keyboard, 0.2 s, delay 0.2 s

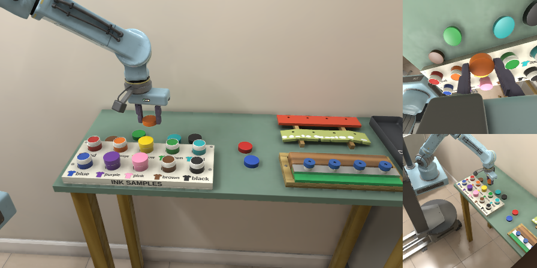R -161 445 733, 1 100 1, 99 -1 -15, 39. Base. Camera 535, 0 56 83, 100 0 0

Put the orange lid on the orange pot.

> a26 f5 s15 x4
